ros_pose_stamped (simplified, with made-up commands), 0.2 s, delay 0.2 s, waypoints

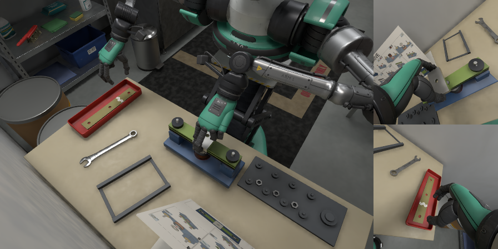R 402 -339 953, -1 1 -100, 98 -20 -1, 54, tips 15 12 125, 24 81 125, 7 81 125, -10 40 66, -22 39 60. L 448 93 988, -1 0 -100, -100 2 1, 76, tips 15 -4 125, 24 -97 127, 6 -94 125, -10 -43 56, -22 -41 51. Base. Camera 772 282 1542, -46 -38 -80, -60 80 -3
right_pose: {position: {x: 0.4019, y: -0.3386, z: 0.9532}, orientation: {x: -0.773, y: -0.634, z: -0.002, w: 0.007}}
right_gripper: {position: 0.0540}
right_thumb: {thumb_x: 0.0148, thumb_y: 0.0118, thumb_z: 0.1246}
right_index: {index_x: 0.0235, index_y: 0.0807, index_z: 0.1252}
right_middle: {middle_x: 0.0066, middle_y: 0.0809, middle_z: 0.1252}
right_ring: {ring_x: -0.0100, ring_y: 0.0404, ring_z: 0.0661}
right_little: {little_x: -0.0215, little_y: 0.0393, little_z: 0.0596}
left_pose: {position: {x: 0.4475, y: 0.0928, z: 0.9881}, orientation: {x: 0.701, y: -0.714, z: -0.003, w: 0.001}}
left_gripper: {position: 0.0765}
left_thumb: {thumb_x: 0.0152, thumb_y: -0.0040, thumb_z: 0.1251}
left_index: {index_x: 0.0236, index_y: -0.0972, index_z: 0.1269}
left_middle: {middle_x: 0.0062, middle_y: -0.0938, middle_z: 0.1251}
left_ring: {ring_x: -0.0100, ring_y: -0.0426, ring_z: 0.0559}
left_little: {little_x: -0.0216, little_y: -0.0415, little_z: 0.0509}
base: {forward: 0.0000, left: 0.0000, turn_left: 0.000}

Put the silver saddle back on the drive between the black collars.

right_pose: {position: {x: 0.4017, y: -0.3385, z: 0.9533}, orientation: {x: -0.773, y: -0.634, z: -0.002, w: 0.007}}
right_gripper: {position: 0.0537}
right_thumb: {thumb_x: 0.0149, thumb_y: 0.0125, thumb_z: 0.1246}
right_index: {index_x: 0.0235, index_y: 0.0809, index_z: 0.1252}
right_middle: {middle_x: 0.0066, middle_y: 0.0810, middle_z: 0.1252}
right_ring: {ring_x: -0.0101, ring_y: 0.0404, ring_z: 0.0654}
right_little: {little_x: -0.0214, little_y: 0.0394, little_z: 0.0592}
left_pose: {position: {x: 0.4440, y: 0.0833, z: 0.9872}, orientation: {x: 0.705, y: -0.709, z: -0.003, w: 0.000}}
left_gripper: {position: 0.0615}
left_thumb: {thumb_x: 0.0153, thumb_y: -0.0184, thumb_z: 0.1248}
left_index: {index_x: 0.0234, index_y: -0.0947, index_z: 0.1274}
left_middle: {middle_x: 0.0063, middle_y: -0.0819, middle_z: 0.1243}
left_ring: {ring_x: -0.0101, ring_y: -0.0428, ring_z: 0.0556}
left_little: {little_x: -0.0210, little_y: -0.0407, little_z: 0.0517}
base: {forward: -0.0002, left: 0.0000, turn_left: 0.000}
